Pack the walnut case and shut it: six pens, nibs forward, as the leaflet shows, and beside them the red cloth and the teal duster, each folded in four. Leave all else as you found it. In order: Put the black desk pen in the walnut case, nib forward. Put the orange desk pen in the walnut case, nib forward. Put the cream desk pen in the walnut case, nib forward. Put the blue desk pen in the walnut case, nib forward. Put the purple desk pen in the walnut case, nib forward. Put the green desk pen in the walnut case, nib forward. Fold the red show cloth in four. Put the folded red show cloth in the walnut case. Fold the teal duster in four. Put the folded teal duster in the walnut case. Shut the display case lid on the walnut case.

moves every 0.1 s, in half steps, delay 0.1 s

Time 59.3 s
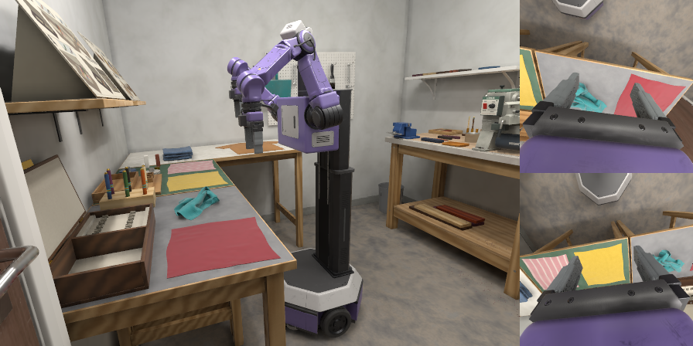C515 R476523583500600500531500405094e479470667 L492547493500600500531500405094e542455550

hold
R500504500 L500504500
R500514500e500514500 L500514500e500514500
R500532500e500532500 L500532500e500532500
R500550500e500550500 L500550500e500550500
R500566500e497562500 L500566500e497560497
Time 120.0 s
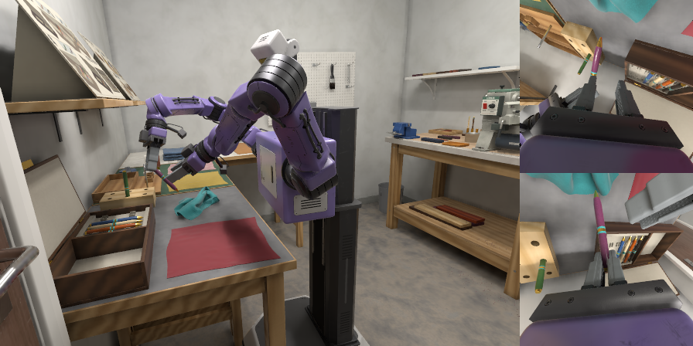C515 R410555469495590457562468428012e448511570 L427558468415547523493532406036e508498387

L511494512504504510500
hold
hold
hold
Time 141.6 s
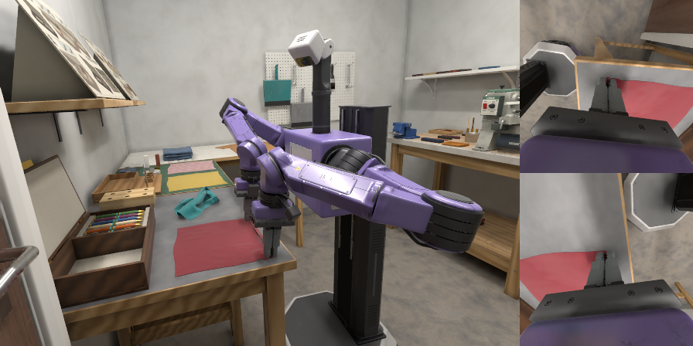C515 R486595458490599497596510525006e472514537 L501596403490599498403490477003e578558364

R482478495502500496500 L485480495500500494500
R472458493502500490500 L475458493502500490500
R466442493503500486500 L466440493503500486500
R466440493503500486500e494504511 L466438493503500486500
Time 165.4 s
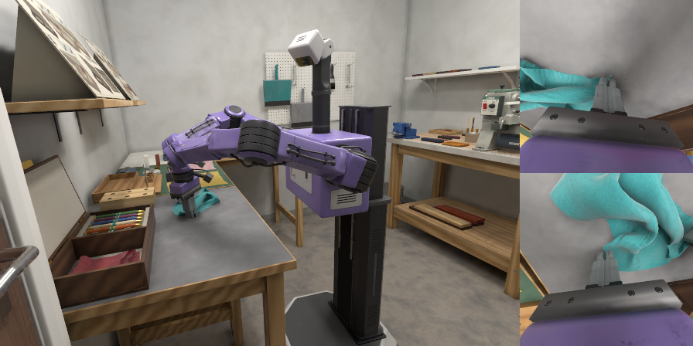C515 R421595503504599490538490408003e468522573 L437596469504599509457510410003e497526410

R501420480507466513500e512472486 L501420472491520511500e525462485
R504386472508452520500e518460481 L503386459487526515500e535450479
R506368462510442523500e520456474 L505368444485532519500e542446472
R505364452513436526500e520454465 L506364429482534519500e550446465
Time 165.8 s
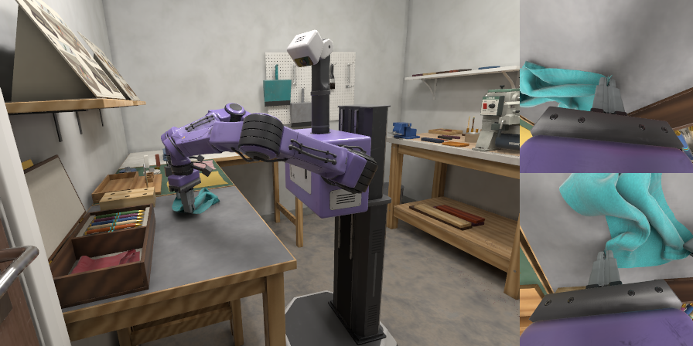C515 R420585500499600493554495416003e470517571 L437585465500600505448504415003e502520408

R506372438514432528500e516458453 L505372411481536520500
R507384425514430528500 L509382397481538520500
R509398413513430529500 L511398382481538520500
R513410404513430529500 L513410372481538520500
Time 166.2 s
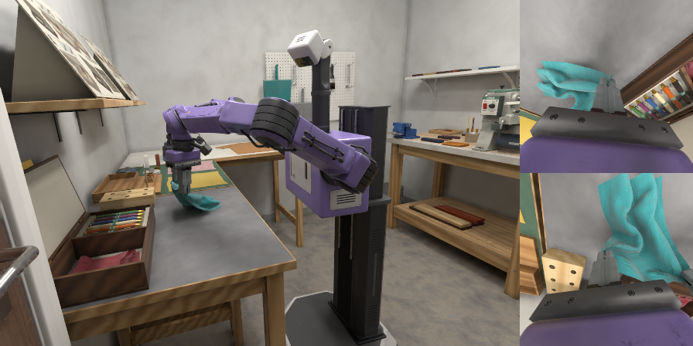C515 R422564489485599498581511443003e472511563 L438564450488599496432488428003e510514400

R513418399512430527500 L513420363481538520500e570500417
R514424394512430527500 L513424360481538520500e572512415
R515428392512430527500 L513426358481538520500e571520418
R515430392513432529500 L513428358481536520500e573524422
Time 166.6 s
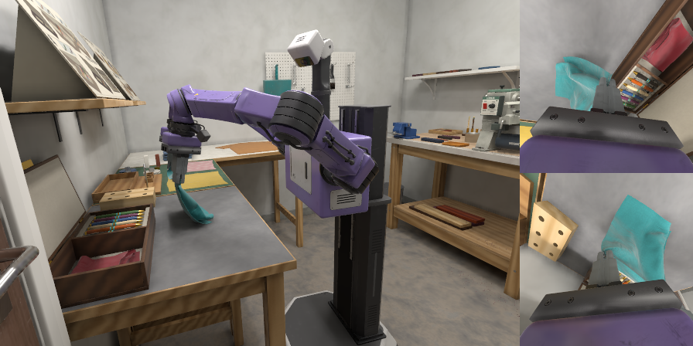C515 R423553476474596496593524471003e473508552 L440553433477597491422476442003e521514388

R514430394513432529500 L513430360481536520500e571528429
R514430397512434527500 L513432363481534520500e568532435
R511438408512440525500 L512438377482532519500
R511446420509450522500 L510446396484526515500
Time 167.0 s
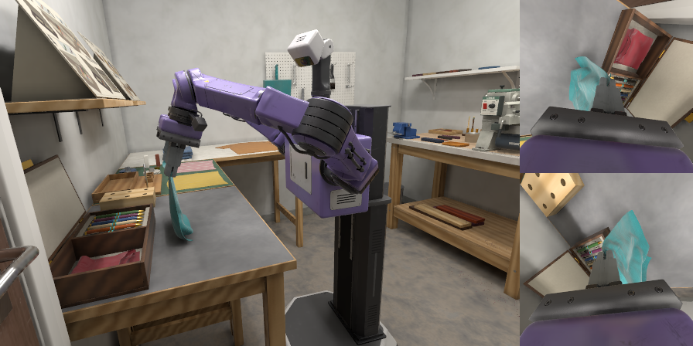C515 R426542458462592490591539510003e475508541 L442542410464592487416462462003e531518378

R507460442506462516500 L508460422487520512500
R505472461505474512500e504508469 L507472445491512508500
L503482468494508505500
hold
